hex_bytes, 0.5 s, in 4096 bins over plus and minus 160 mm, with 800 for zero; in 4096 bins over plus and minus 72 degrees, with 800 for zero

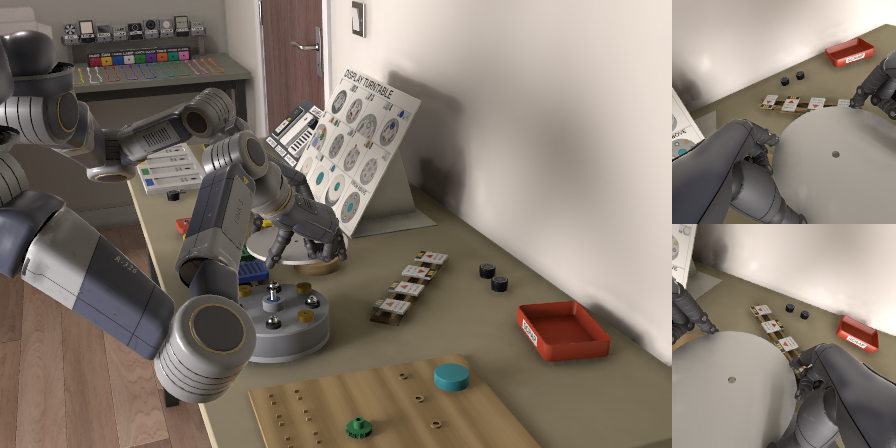R -54 495 1130, -9 94 32, 97 1 25, 72, tips 13 -14 121, 15 102 124, 6 44 74, -10 40 66, -22 39 60. L -90 494 1255, 9 94 -32, -96 -1 -27, 73, tips 15 14 122, 15 -105 124, 6 -44 74, -10 -40 66, -22 -39 60. Base. Camera 596, -1 36 93, 100 2 0

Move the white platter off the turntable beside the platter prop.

BE5A4099580080080068A80080680280080080080080080080080080080080080040D5C06BA8008008006787F47F18017F47F87FE800800800800800800800800800800800800
